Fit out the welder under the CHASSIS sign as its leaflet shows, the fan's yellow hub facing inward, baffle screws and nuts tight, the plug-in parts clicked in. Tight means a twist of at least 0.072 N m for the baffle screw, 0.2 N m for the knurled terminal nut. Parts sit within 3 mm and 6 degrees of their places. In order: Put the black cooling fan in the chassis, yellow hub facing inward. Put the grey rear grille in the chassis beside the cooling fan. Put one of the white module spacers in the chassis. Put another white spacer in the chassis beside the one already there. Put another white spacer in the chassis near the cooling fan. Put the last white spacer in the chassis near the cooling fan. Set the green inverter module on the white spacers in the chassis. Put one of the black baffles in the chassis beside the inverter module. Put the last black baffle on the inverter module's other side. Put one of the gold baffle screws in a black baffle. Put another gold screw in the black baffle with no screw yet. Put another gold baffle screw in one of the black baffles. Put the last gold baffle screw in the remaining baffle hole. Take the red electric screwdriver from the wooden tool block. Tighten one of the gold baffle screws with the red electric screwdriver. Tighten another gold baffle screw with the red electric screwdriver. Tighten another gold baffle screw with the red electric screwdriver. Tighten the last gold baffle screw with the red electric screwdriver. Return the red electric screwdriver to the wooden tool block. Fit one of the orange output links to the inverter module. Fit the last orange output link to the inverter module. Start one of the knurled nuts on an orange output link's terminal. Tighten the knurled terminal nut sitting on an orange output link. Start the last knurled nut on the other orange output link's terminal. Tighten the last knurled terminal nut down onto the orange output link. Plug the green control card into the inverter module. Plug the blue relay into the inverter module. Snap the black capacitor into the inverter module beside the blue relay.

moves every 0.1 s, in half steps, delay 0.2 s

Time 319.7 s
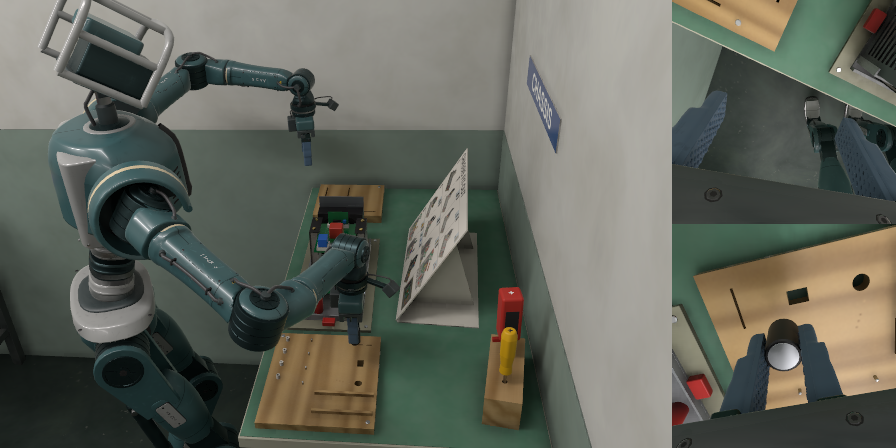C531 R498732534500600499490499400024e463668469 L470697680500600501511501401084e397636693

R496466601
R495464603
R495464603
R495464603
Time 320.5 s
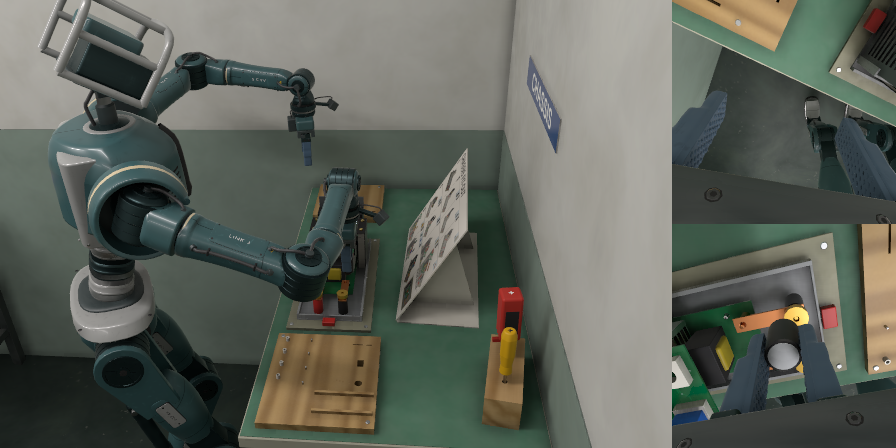C531 R496717579500600499490499400024e479670507 L470697680500600501511501401084e397636693

R495468596502500501500
R496492572
R497514539
R500516515
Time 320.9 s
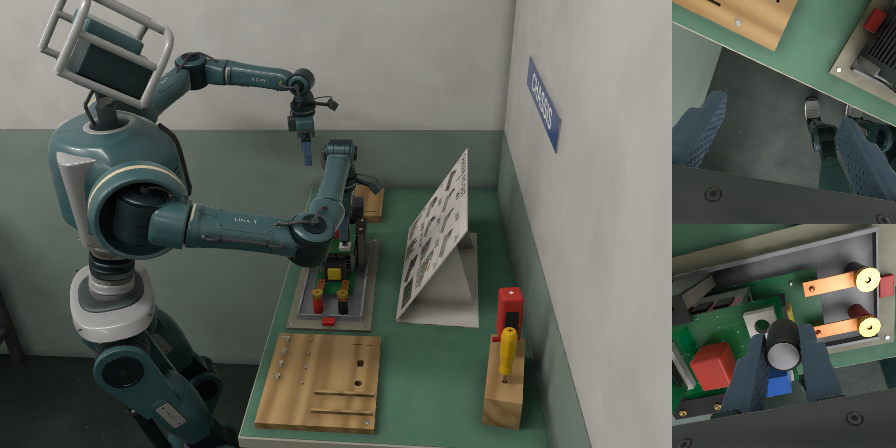C531 R495711598500600499490499400024e479666526 L470697680500600501511501401084e397635693

hold
hold
hold
R502508499
R502516499501500498500
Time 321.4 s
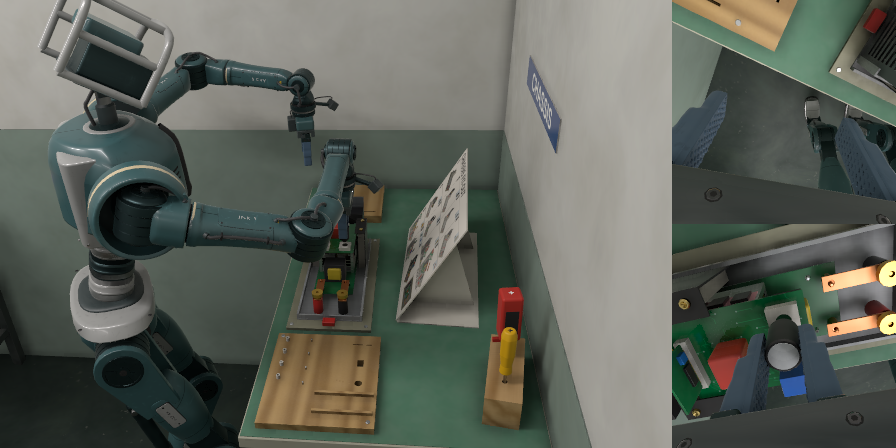C531 R495713600500600500490500400024e479667528 L470697680500600501511501401084e397636693

R501514498
hold
hold
hold
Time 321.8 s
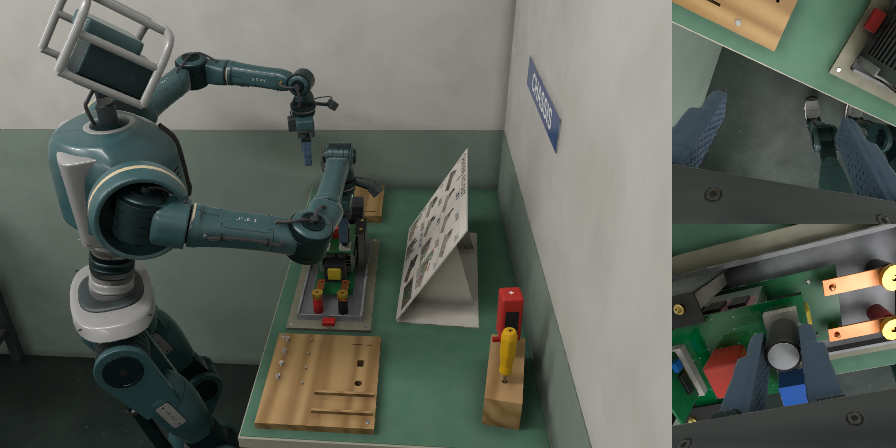C531 R495715600501600500490500400024e479668527 L470697680500600501511501401084e397636693

R501502502
R501504502501500498500
R499508502
R500510500
R502514501
R502518501
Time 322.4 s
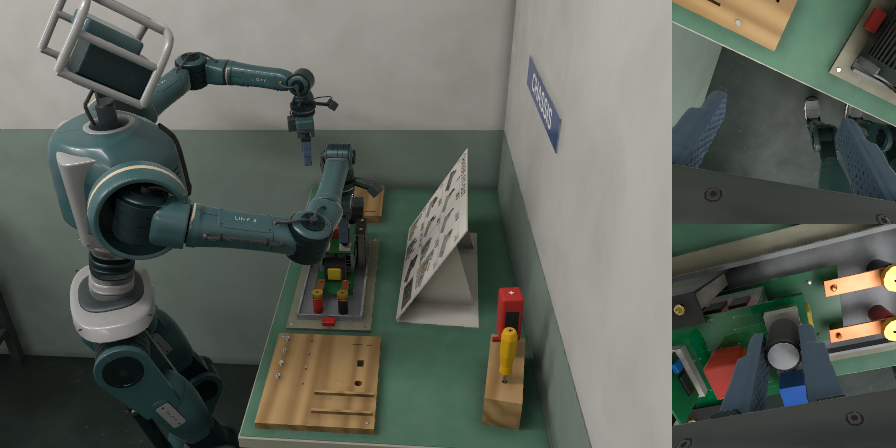C531 R495716600502600500490501400024e478668527 L470697680500600501511501401084e397635693

R500522500
R500526500
hold
hold
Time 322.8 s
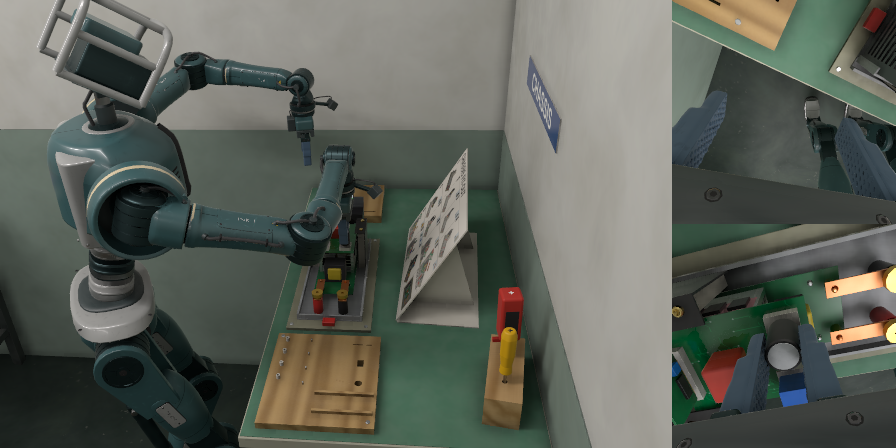C531 R495718600502600501490501400024e478669527 L470697680500600501511501401084e397636693

R502508501
R500500500
R500498500
hold
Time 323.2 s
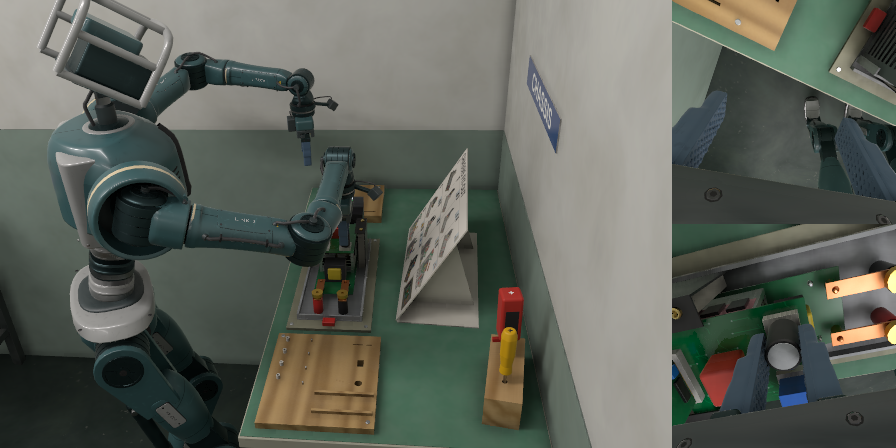C531 R495718600502600500490500400024e478669527 L470697680500600501511501401084e397636693

hold
R502498501500500500513
hold
hold
hold
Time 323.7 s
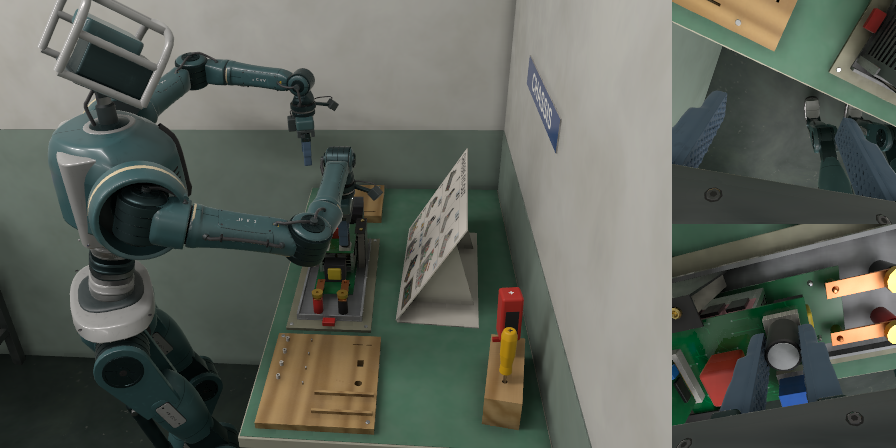C531 R496718600502600500490501400029e478669527 L470697680500600501511501401084e397635693

R498486499
R498464499
R513450491
R534452477
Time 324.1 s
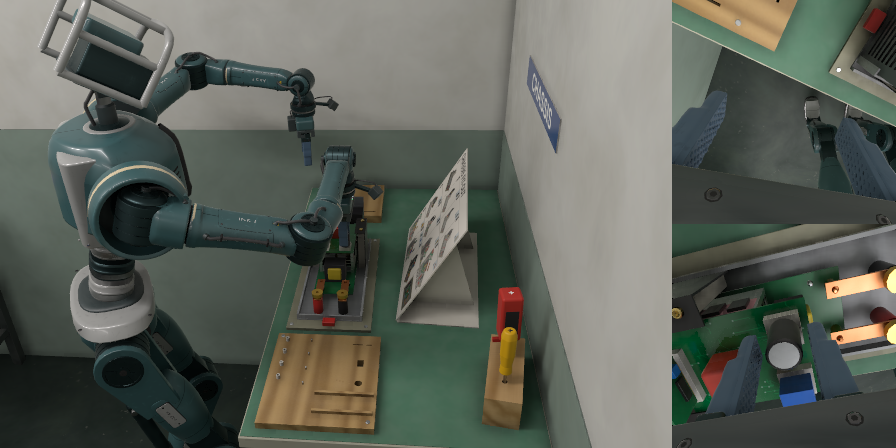C531 R495715600502600500490501400037e479667527 L470697680500600501511501401084e397636693

R555462462
R573474450499500502500
R581478444
R583478443
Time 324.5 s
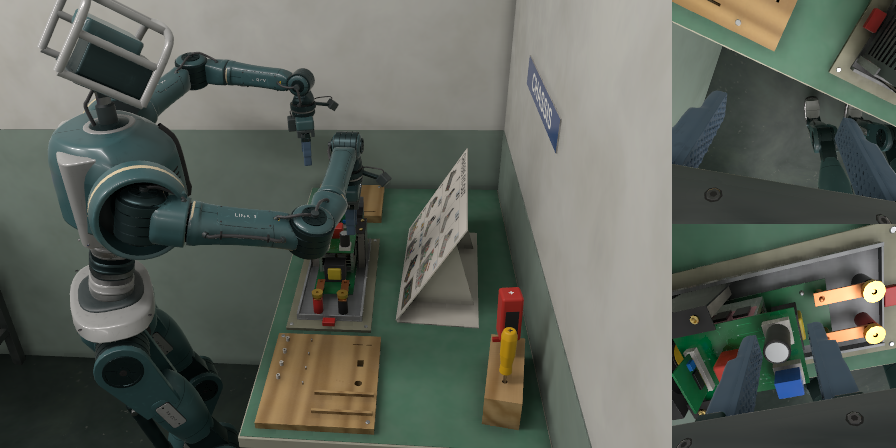C531 R504706594502600500490501400037e481662523 L470697680500600501511501401084e397636693

R583476445499500502500
R583478443
R573480450
R555486462
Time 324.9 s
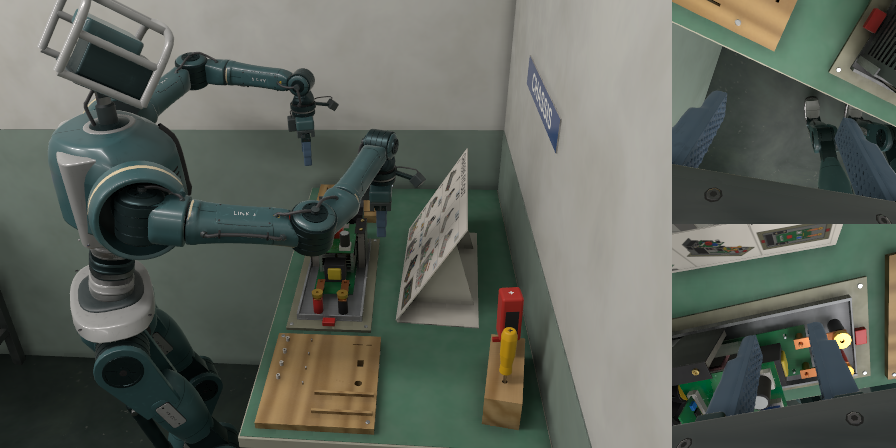C531 R522701582500600500490500400037e482656520 L470697680500600501511501401084e397636693

R534492477
R515496490
hold
hold
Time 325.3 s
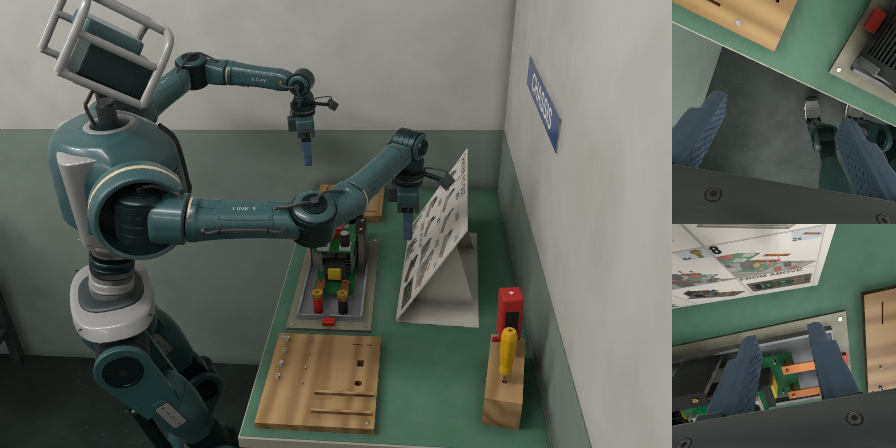C531 R533698574500600500490500400037e482653520 L470697680500600501511501401084e397636693

hold
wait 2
R499502502
hold
hold
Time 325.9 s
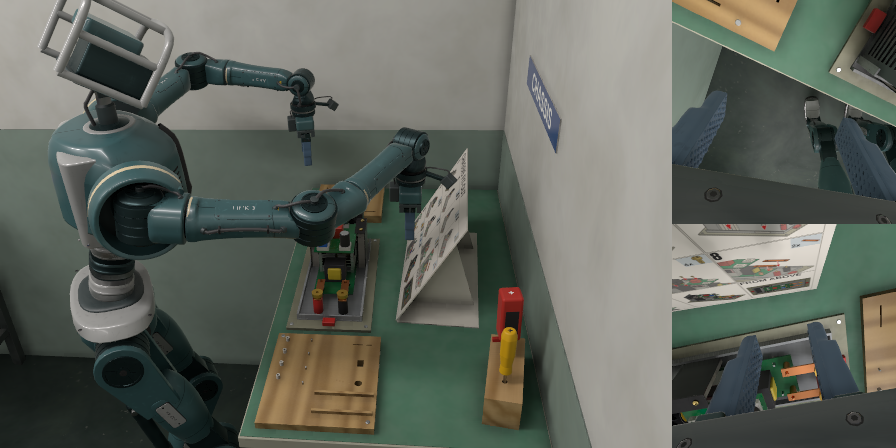C531 R533698575500600500490500400037e482653520 L470697680500600501511501401084e397636693

hold
hold
hold
hold
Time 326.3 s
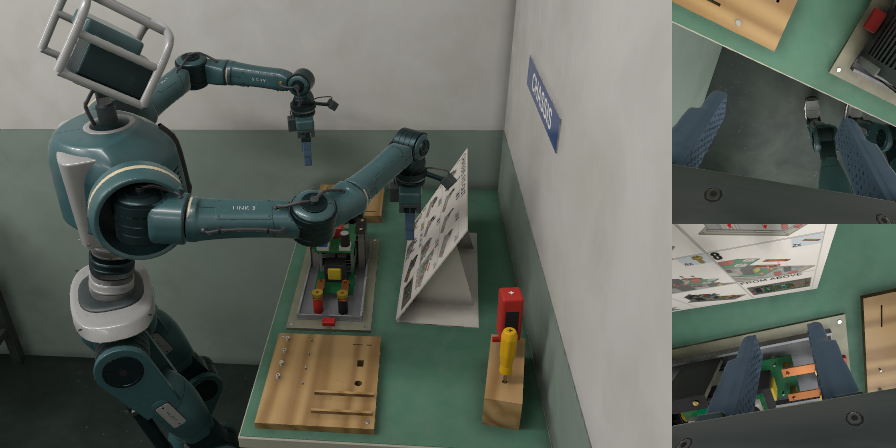C531 R533698575500600500490500400037e482653520 L470697680500600501511501401084e397636693

hold
hold
hold
hold
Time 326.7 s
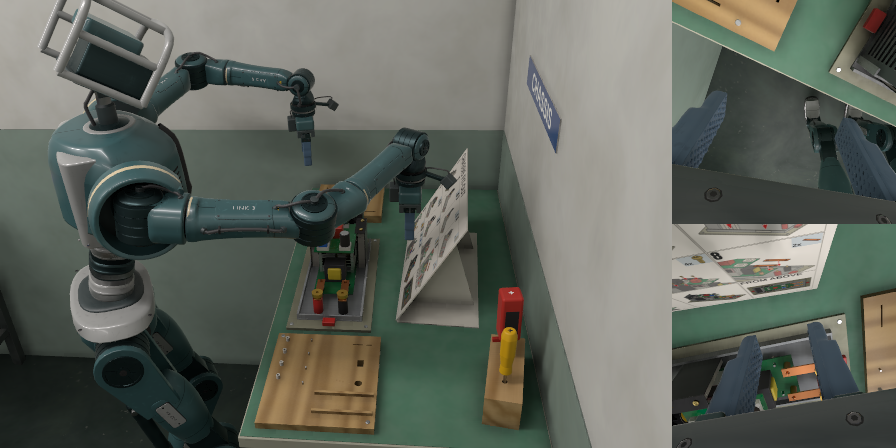C531 R533698575500600500490500400037e482653520 L470697680500600501511501401084e397636693

done
